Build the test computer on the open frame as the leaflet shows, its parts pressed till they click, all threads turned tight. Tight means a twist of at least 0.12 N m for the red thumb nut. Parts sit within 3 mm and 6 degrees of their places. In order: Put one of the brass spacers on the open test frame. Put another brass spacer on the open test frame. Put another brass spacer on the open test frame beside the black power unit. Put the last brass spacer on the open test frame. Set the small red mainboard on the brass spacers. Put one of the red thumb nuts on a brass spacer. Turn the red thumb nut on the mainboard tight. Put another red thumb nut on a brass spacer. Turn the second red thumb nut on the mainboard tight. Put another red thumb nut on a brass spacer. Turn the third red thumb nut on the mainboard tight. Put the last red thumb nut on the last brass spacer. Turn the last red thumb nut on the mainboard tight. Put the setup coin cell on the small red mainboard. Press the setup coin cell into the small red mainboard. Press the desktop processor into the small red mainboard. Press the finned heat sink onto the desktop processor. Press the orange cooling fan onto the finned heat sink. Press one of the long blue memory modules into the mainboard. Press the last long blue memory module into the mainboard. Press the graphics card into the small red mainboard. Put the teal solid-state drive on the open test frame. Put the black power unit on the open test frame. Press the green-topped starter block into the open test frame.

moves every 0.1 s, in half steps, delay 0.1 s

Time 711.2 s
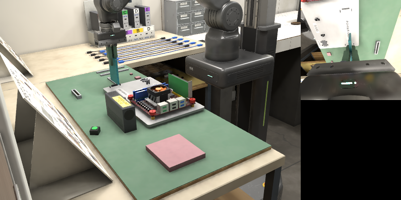C524 R465588534500600500413500450006e525462549

R609494509
R602496509
R592500507
R575506506
R556514505
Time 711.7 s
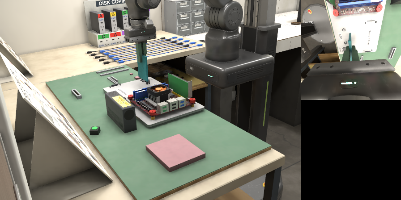C524 R492587536500600500413500450006e542454553

R533516504
R513514502
R503508501
hold
R501500502
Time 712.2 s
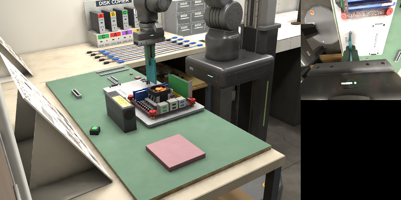C524 R498590536500600500413500450006e544453552

hold
hold
hold
hold
hold
R500500500
hold
hold
R501498502
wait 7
R500504500
R502508499
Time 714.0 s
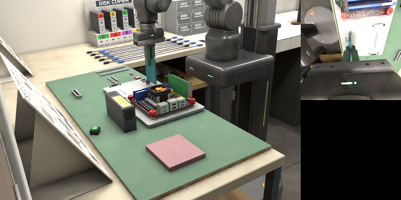C524 R497591536500600500413500450006e544453552

R502512499
R501514502
R501516502
R501514502
R501510502
